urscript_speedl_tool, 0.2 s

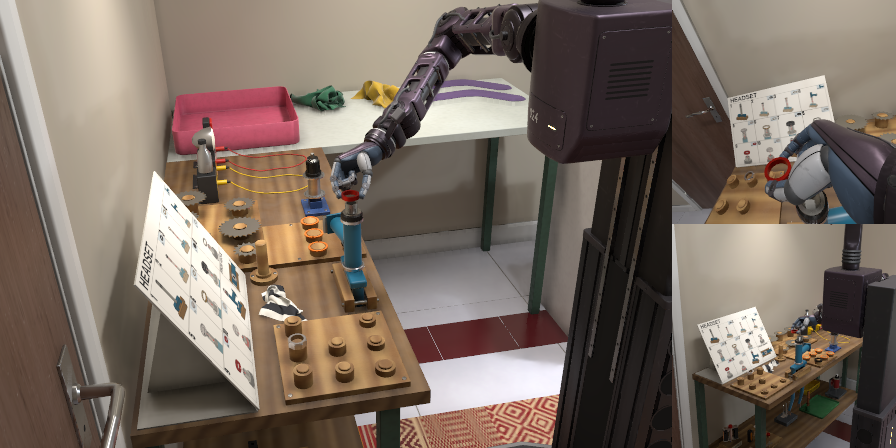R 6 520 1128, -6 57 -82, -100 -1 7, 18, tips 12 18 105, 12 58 105, 5 38 53, -9 36 47, -18 35 43. Base. Camera 1557, -2 46 89, 100 4 0

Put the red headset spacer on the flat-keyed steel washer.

speedl(in_tool([-0.044, 0.000, -0.042, 0.14, 0.01, -0.09]), a=5)
rq_move(247)
set_thumb([0.000, 0.000, 0.000])
set_index([0.000, 0.000, 0.000])
set_middle([0.000, 0.000, 0.000])
set_ring([0.000, 0.000, 0.000])
set_little([0.000, 0.000, 0.000])
set_base([0.000, 0.000, 0.00])
